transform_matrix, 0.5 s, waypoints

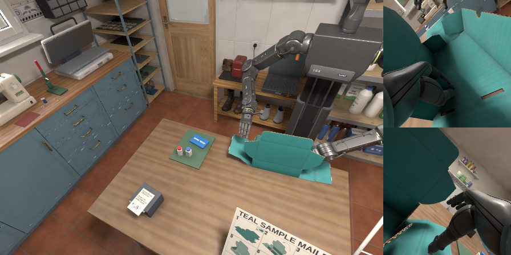R 502 -276 980, 59 16 -80, 77 20 61, 81, tips 12 -10 103, 18 86 105, 3 90 105, -11 90 102, -23 88 86. L 502 -4 864, 0 -7 -100, -41 91 -7, 0, tips 14 -36 103, 17 -47 105, 3 -43 102, -10 -39 101, -23 -43 91. Base. Camera 1257 -70 1832, -55 -43 -71, -53 84 -9
right matrix: -0.255 0.769 0.586 0.502 0.967 0.202 0.155 -0.276 0.001 0.606 -0.795 0.980; gripper: 0.081; thumb: 0.012 -0.010 0.103; index: 0.018 0.086 0.105; middle: 0.003 0.090 0.105; ring: -0.011 0.090 0.102; little: -0.023 0.088 0.086
left matrix: -0.913 -0.408 0.002 0.502 -0.407 0.911 -0.072 -0.004 0.027 -0.066 -0.997 0.864; gripper: 0.000; thumb: 0.014 -0.036 0.103; index: 0.017 -0.047 0.105; middle: 0.003 -0.043 0.102; ring: -0.010 -0.039 0.101; little: -0.023 -0.043 0.091
base: 0.000 0.000 0.000

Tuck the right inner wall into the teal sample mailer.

right matrix: -0.250 0.660 0.708 0.392 0.968 0.175 0.179 -0.326 -0.006 0.730 -0.683 0.919; thumb: 0.012 -0.010 0.104; index: 0.017 0.089 0.104; middle: 0.003 0.089 0.105; little: -0.023 0.087 0.086
left matrix: -0.914 -0.405 -0.004 0.499 -0.404 0.913 -0.062 -0.003 0.029 -0.055 -0.998 0.855; thumb: 0.017 -0.062 0.087; index: 0.016 -0.029 0.097; middle: 0.004 -0.038 0.100; ring: -0.010 -0.038 0.100
